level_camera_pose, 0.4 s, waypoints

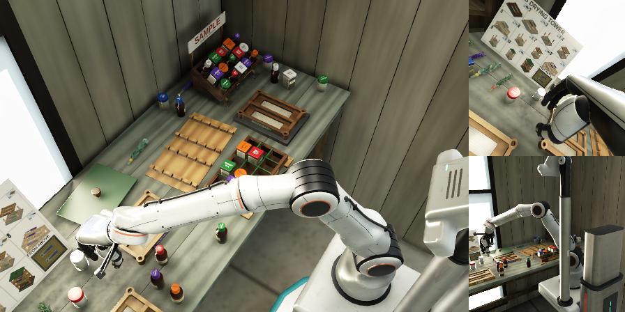R -363 1157 561, 1 100 0, -87 1 49, 46, tips 21 33 177, 34 100 178, 9 100 178, -14 57 94, -31 55 85. Base. Camera 1288, -1 78 62, 100 1 0
R409789390501600500413501549046t500500500i500500500m500500500r500500500l500500500 B500500500

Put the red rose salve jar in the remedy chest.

R391791375500600500412500547046t500499500i500499500
